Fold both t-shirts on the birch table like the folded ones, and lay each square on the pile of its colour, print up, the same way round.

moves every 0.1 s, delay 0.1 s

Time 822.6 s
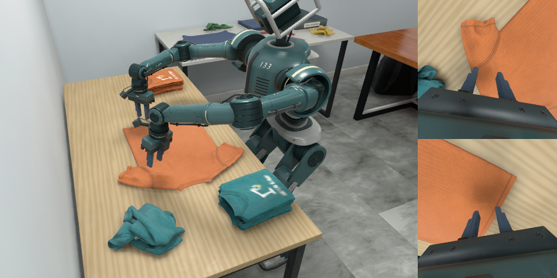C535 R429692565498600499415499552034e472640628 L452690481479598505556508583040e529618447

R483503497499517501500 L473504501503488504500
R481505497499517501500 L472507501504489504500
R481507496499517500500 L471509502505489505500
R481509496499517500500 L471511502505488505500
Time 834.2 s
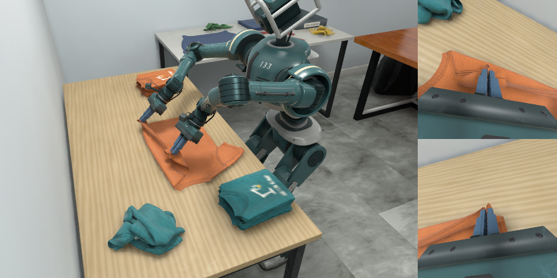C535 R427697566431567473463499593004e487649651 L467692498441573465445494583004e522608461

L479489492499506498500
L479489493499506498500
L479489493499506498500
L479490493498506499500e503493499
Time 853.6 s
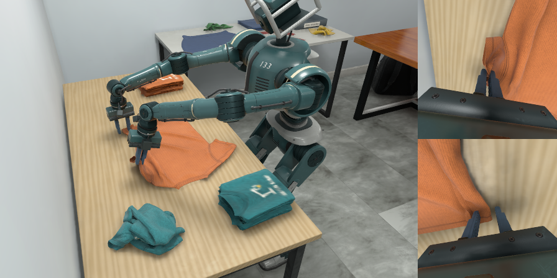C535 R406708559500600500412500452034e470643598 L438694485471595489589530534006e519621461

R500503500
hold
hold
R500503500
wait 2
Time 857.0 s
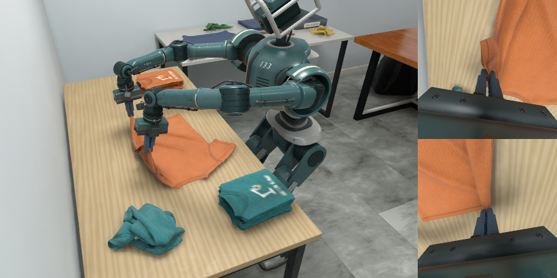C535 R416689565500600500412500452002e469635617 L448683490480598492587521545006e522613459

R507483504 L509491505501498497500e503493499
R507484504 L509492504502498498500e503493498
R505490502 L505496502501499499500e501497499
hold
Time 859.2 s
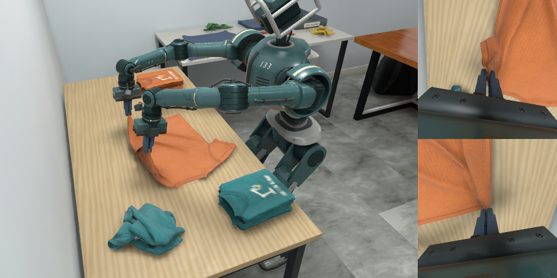C535 R412689562489599494413488452002e470636619 L445685489479597489585523547006e521614461

R488512493497500506500 L491508496498500502500
R489513494497500506500 L493507497498500502500
R489513494497500506500 L495505497499500503500
R489513494497500506500 L497505498499500503500
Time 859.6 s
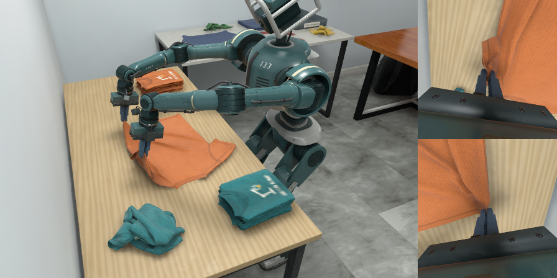C535 R407695559481598490415479453002e470639618 L442688488476596487584527546006e519616462

R489512494497500505500 L498505498499500502500
R490511495496500505500 L498504499499500502500
R493510496497500506500 L499503499499500502500
R498505499498500505500 L506500502499500502500
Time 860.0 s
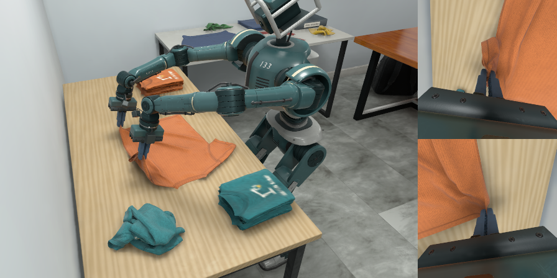C535 R403700557473595485417470454002e470642618 L441690487473595485583531546006e519616462

R503500502498500504500 L512496505499500502500
R506498504497500503500 L515494506498500503500
R506498504498500503500 L515495506
R506498504498500503500 L515496506499500502500
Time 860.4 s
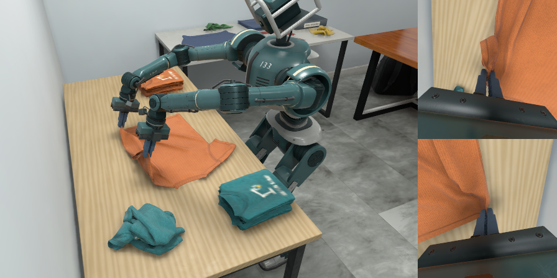C535 R405699558468593482418464455002e472642624 L447688490470594483582534545006e522612459

R506499503498500503500 L514496506499500502500
R506499503498500504500 L514499506499500502500
R506500504498500504500 L513502505498499503500
R507502504498500503500 L512506506498500503500
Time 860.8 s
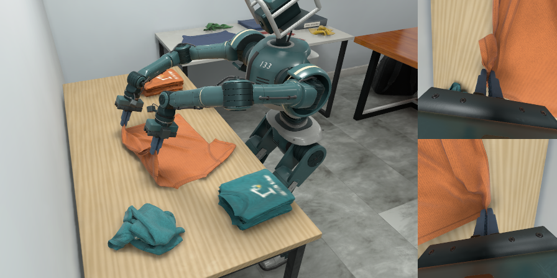C535 R408699560463591480421458456002e473643630 L453688492466592481581539545006e524609457

R507503503498500503500 L512508507498500503500
R506503504498500504500 L512508506498500503500e500496502
R507502504498500504500 L512508506498500503500e500496502
R507503504498500503500 L512509506498500503500e499499502
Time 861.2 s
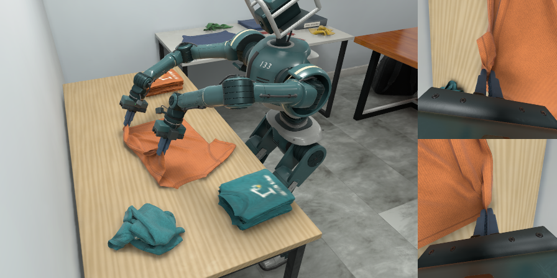C535 R411700561459588477423453457002e475643634 L458691495462590479579543543006e524608457

R506504503498500503500 L512511505498500503500e499501501
R505504503498500503500 L510511505499500503500e498502502
R505503503498500503500 L510511505499500503500
R505504504499500504500 L511511506498500503500
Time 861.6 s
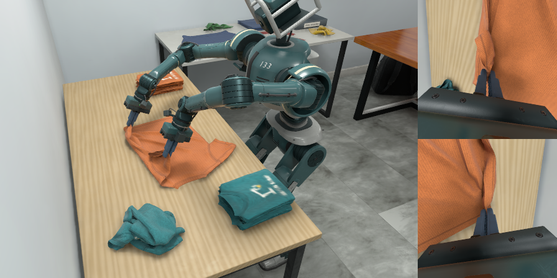C535 R414702563454585474425448459002e478645639 L463696497457587477576549542006e524608458

R505505504499500503500 L510511506
R505504503498500503500 L510511505499500502500
R505503503498500503500 L510511504499500503500
R503502502 L506507503
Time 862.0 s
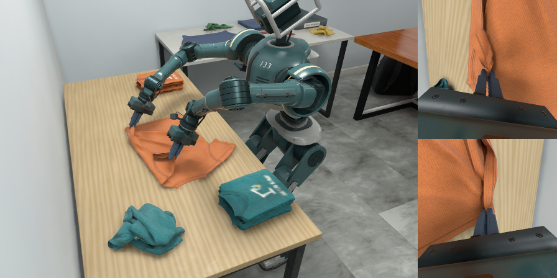C535 R416703564451583473428444460002e480645642 L467701499455585475575552541006e522610459

hold
hold
hold
hold
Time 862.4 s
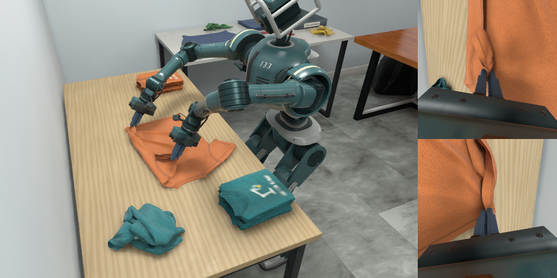C535 R416704564450582472428443460002e480646643 L468702500454585475574553541006e522611460

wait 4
R503501502499500502500 L503502501499500501500
R506502504498500504500 L506504503498500502500
R506503506498500504500 L507505504498500503500
R506502505498500503500 L507504503498500503500
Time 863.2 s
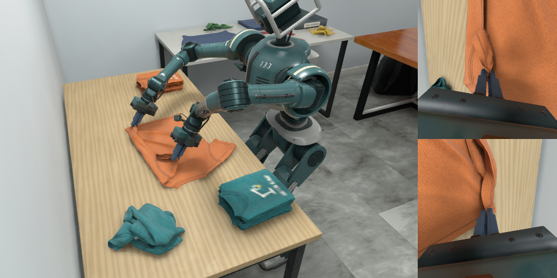C535 R418704565447580471430440461002e482646646 L470703501452583473573555540006e521612461

R507502504498500503500 L507504502498500502500
R506502505498500503500 L506504503498501502500
R504501503499500502500 L504503502
R501500501 L501501501500500501500
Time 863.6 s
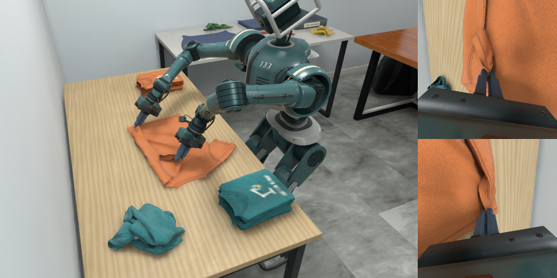C535 R420705567444577469433436463002e485647649 L472704502449581472572558538006e520613462

L500500500
hold
hold
R504501502502500497517 L504501501502500497516
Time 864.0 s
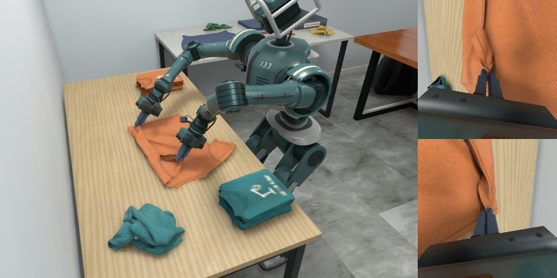C535 R420705568444576469433436463002e485647650 L473705502448581472571559538006e520614462

R509501504504500493500 L508501503504499494500
R511500505505500491500 L510500505504499493500
R510500506505500491500 L511500505504500492500
R510501506505500490500 L511500506505501491500
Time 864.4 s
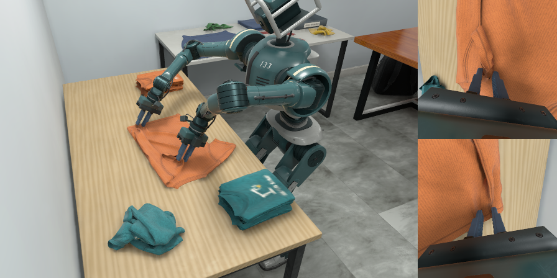C535 R425705570453585474426447459019e484645649 L477705504457587476576549542022e521613460

R511499506505500490500 L511499506505500492500e503494498
R511498505505500491500 L511498505504500492500e503495498
R511496505505500492500 L511497505503500492500e503497496
R510493506504500493500 L510494505504500493500e504496495
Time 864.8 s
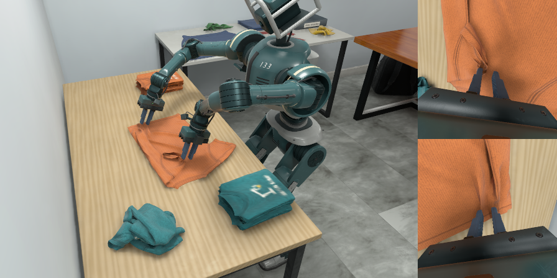C535 R430704572465592481420461456019e483643648 L482704506469593482582536545022e523611458

R510491506504500493500 L510492506504500494500
R511491506504500493500 L511491506503500494500
R511491505504500493500 L510491506503500494500
R510490506504501493500 L510491506503500494500
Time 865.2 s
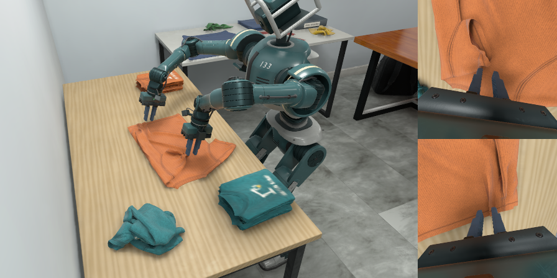C535 R434700575475596487416472453019e482641648 L486700509477597487585526546022e524609457

R510491505504500493500 L510492505503500495500
R506495503 L506495503502500497500
hold
hold
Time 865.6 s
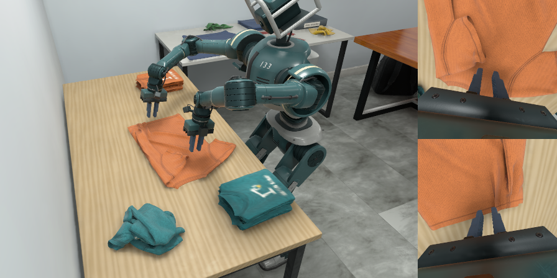C535 R437698576481598490415479452019e482640648 L489698510482598490586520547022e525608456

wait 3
R500500499 B500499500
R501500498 B500498500
R501500497 B499496500
R501500495 B499495500
